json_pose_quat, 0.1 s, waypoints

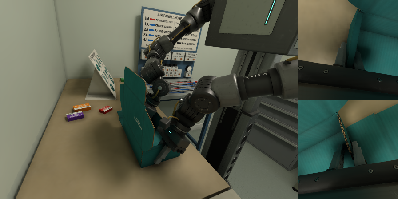R 554 -128 25, 48 -20 -85, -37 -93 1, 20. L 577 88 23, 50 -7 -87, -13 -99 0, 11. Base. Camera 812 351 394, -52 -75 -41, -84 53 10
{"right": {"position": [0.554, -0.128, 0.025], "rotation": [0.055, 0.945, -0.181, 0.267], "gripper": 0.020}, "left": {"position": [0.577, 0.088, 0.023], "rotation": [0.017, 0.963, -0.065, 0.259], "gripper": 0.011}, "base": [0.000, 0.000, 0.000]}

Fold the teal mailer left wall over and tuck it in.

{"right": {"position": [0.554, -0.128, 0.075], "rotation": [-0.026, 0.974, -0.114, 0.196]}, "left": {"position": [0.579, 0.087, 0.015], "rotation": [0.016, 0.961, -0.071, 0.266], "gripper": 0.013}, "base": [0.000, 0.000, 0.001]}
